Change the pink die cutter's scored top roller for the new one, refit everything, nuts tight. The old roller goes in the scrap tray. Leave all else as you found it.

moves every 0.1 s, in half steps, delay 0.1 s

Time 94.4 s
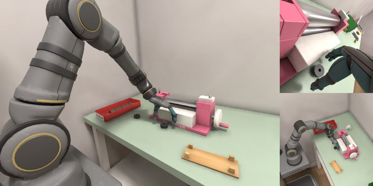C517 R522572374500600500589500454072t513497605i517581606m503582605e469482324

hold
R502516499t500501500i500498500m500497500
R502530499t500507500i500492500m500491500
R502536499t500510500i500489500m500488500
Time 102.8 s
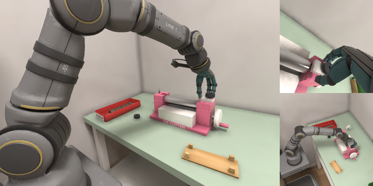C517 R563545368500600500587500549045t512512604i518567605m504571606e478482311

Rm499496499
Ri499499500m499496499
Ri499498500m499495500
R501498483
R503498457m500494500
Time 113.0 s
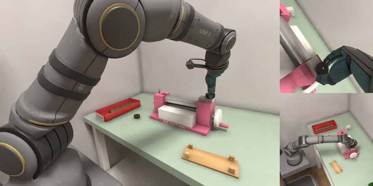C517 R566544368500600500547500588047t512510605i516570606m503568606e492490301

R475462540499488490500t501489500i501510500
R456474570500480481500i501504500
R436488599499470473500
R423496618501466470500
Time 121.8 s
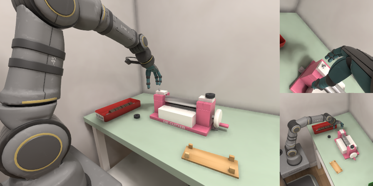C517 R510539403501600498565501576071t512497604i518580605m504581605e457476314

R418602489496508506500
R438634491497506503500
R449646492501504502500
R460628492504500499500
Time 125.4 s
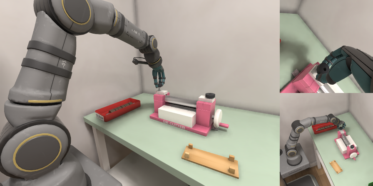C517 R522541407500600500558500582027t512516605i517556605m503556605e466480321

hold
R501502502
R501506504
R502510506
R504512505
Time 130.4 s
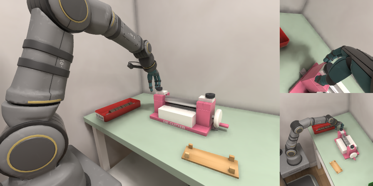C517 R519545407500600500557500582045t513512604i518566605m505572606e467479319

Rm498495499
Rm498495499
Rm499494500
Rm499494500
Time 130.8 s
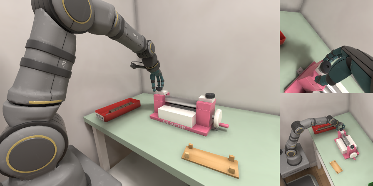C517 R520545406500600500557500582045t512512604i518567605m503571605e467479319

Rm500493500
Rm500493499
Rm500493499
R502500493m501492498
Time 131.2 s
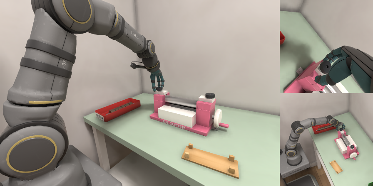C517 R520545406500600500557500582044t512512604i518567605m503570606e467479319

R515498474
R525498449m501492498
R513498432i499497499m501491498
R487498430i498492499
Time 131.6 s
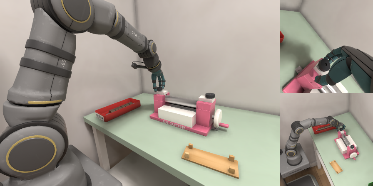C517 R523545403500600500558500582046t512512604i519575605m503565605e466478316

R453498454i499487500m500501501
R430498487i500487500m500505501
R428500524
R445502550i501500500
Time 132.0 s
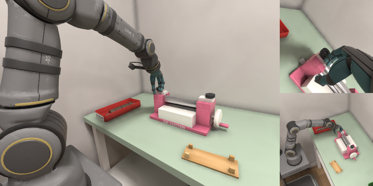C517 R515545396500600500558500582040t512512604i516563605m504564605e459475312

R475502563i501503500m500503501
R508504563i501504500m500504501
R545504540m500504501
R566502514
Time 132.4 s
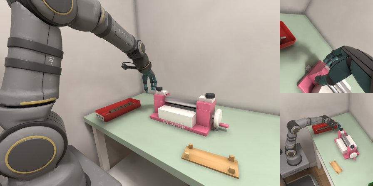C517 R511545405500600500558500582042t513512604i517566605m504566605e464478317

R558500496
hold
hold
R506498494m498495499
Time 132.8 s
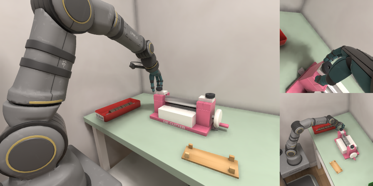C517 R519545406500600500557500582045t513512604i517567605m504572606e468479318

hold
Rm499494499
Ri500499500m499493499
Ri500499501m500493499
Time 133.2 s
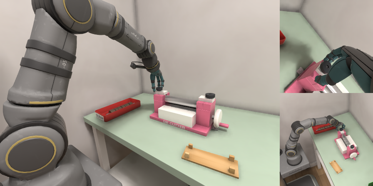C517 R520545406500600500557500582045t512512604i518567605m503571606e468479318

Ri500498501m500492499
Rm500492499
Rm500491499
R513500477
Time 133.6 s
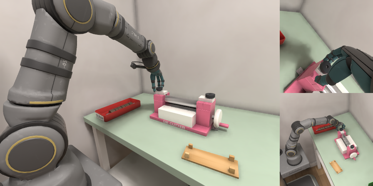C517 R520545406500600500557500582044t512512604i518567606m503569606e468479318

R525500456m501491498
R519500437i500497499m501490498
R498500431
R464500449i500488499m500500501
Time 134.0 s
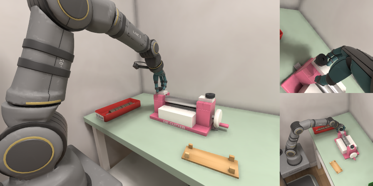C517 R523545399500600500558500582044t512512604i517575605m504560604e466477314

R437500475i501486499m500505501
R427500509m500506501
R435500539i501498500
R461500555i500503501
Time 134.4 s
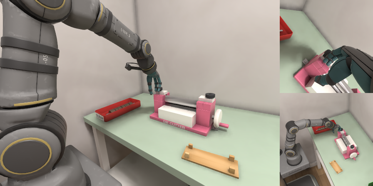C517 R513545397500600500558500581038t512512604i518562604m503563605e459475312

R489502567i500504501m501505501
R524504553
R552502531i500502500m500504500
R567500499m500501500
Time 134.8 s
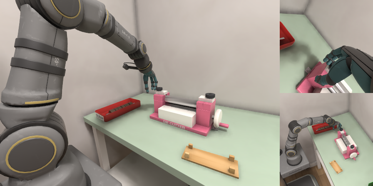C517 R513546407500600500558501582042t513512604i518566605m504566605e465478317

R571498468m499501500
R556500441
R529500429m498493499
R491500435i498492500m499494499
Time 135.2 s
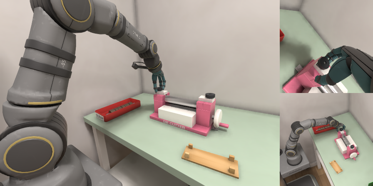C517 R522546401500600500557500582049t513512604i520579605m504568605e467478315

R460498450i498485500m500498500
R453484472i500482500
R463466491500496500500i501485500m500501500
R495464516500466500500i501495500
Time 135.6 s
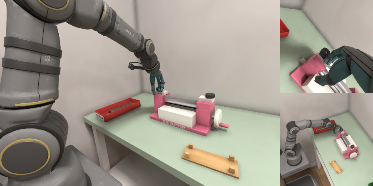C517 R517543395500600500558500582041t512511604i517563605m503566605e460475311

R519478544498424501500i501502500e576524513
R530494566500390500500i501505500e632550528
R535504573503376501500
R529516556503376501500
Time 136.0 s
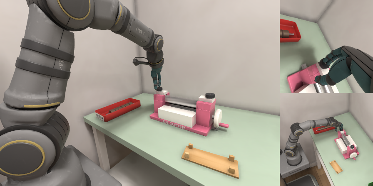C517 R520541404500600499509501600042t512512604i518566605m503567605e476482315

R518532530503384501500
R511532509502416499500
R504520501502452499500
R502506499502482499500
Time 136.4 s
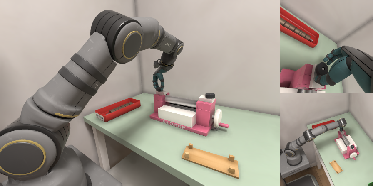C517 R523546408500600500457500590042t512512604i518566605m503567605e492495321

hold
hold
hold
Rt500505500i500496500m500496500
Rt500510500i500490500m500490500
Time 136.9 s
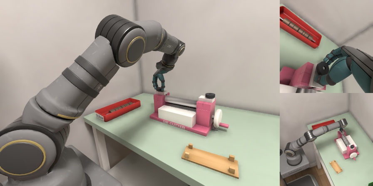C517 R522546408500600500455500589041t513512604i518566605m503566605e492496322

Rt500512500i500488500m500488500
Rt500511500i500490500m500489500
Rt501509498i500497499m500500499
Rt502522493i499489496m500497497
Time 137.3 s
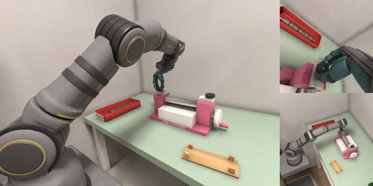C517 R522546408500600500455500589028t512517605i518559606m503558606e492496322

Rt504534486i499481493m501493496
R500500500t503532487i499481493
R501500502500504500500t503533486i499477492m501488496
R501498502500516500500
R501498502500528500500
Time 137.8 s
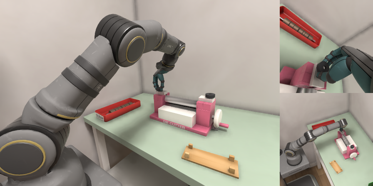C517 R523546407500600500456500590026t513520604i518559605m504559605e492495321

R500500500500534500500
R500500500500538500500
R500498500500538500500
R501498502500538500500
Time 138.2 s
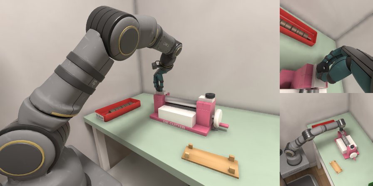C517 R522546407500600500474500597026t511520604i519558605m504558605e488490319

R503498501500538500500
R503498501500538500500t507534485
R503498501500538500500
R503498501500536500500
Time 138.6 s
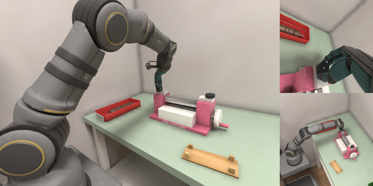C517 R522546407500600500496500600026t511520604i519558605m504558605e483486318

R503498501500536500500
R502498499500538500500
R502500499500538500500
R502498499499538498500
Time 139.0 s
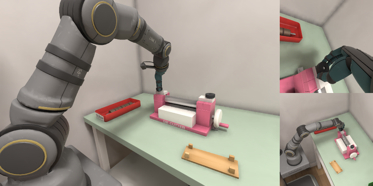C517 R522546407500600500518500598025t511520604i519558605m504558605e477483318

R503498501499538498500
R503498501500534500500
R503498501500528500500
R502498499500520500500t509534485
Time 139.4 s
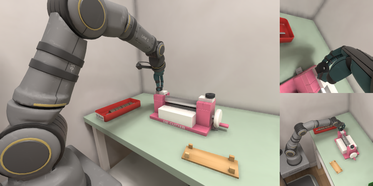C517 R522546408500600500538500593025t510520604i519557605m504558605e473481319

R502498499500516500500
R504498499500514500500
R502498499500512500500
R502498499500512500500
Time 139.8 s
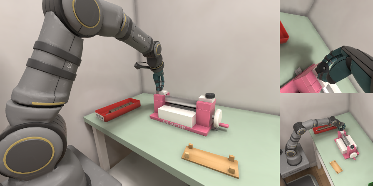C517 R522546408500600500546500589025t510520604i519557605m504558605e471481320

R502498499500512500500
R502498499500514500500t510534485
R504498499500514500500
R502498499500514500500
